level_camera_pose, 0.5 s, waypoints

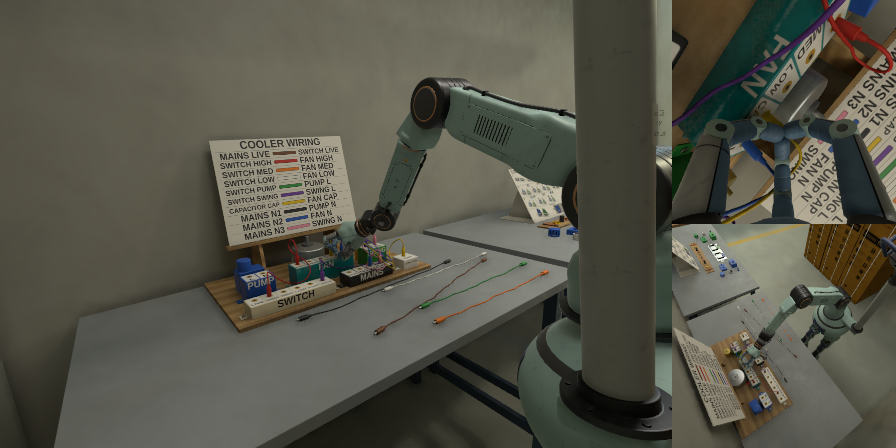R -37 321 1081, -67 51 54, -40 -86 32, 2, tips 0 -9 129, 8 3 133, -9 3 133. Base. Camera 1227, -1 22 98, 100 6 0
R491580520433551554460414532002t500500500i500500500m500500500 B500500500

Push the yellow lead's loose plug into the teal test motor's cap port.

R491580520433551554460414532029t500486504i508507499m489510499
